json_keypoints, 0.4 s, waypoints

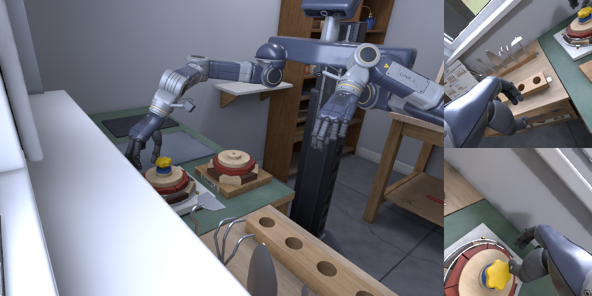R 702 -199 139, 1 0 -100, 100 -3 1, 33, tips 19 32 122, 24 80 126, 7 80 126, -10 41 66, -22 39 60. L 413 191 234, 0 0 -100, -100 0 0, 30, tips 15 -24 124, 24 -69 125, 7 -70 125, -10 -40 66, -22 -39 59. Base. Camera 1124 444 533, -69 -59 -42, -66 75 4
{"right": {"points": [701.0, -199.2, 259.0, 675.3, -198.7, 138.9, 728.3, -200.3, 139.2], "thumb": [18.7, 31.6, 122.0], "index": [23.5, 79.6, 125.6], "middle": [6.9, 79.6, 125.5], "ring": [-9.6, 40.5, 65.9], "little": [-21.6, 39.0, 59.8]}, "left": {"points": [413.5, 191.6, 354.3, 388.2, 191.5, 234.3, 438.4, 191.4, 234.2], "thumb": [14.9, -24.4, 124.5], "index": [24.0, -69.5, 125.1], "middle": [6.8, -69.8, 125.2], "ring": [-9.9, -40.1, 66.2], "little": [-21.6, -39.1, 59.3]}, "base": [0.0, 0.0, 0.000]}

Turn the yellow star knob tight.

{"right": {"points": [677.7, -177.5, 257.1, 640.3, -179.9, 137.0, 715.8, -175.6, 137.2], "thumb": [9.2, 7.8, 123.9], "index": [23.5, 79.7, 125.6], "middle": [6.8, 80.0, 125.5], "ring": [-9.6, 40.6, 65.6], "little": [-21.3, 39.1, 59.2]}, "left": {"points": [412.3, 191.1, 354.9, 386.9, 191.2, 234.9, 437.3, 191.0, 234.8], "thumb": [14.8, -24.8, 124.3], "index": [23.9, -69.5, 125.1], "ring": [-9.9, -40.3, 66.4], "little": [-20.9, -39.1, 59.2]}, "base": [-0.4, -0.2, -0.001]}
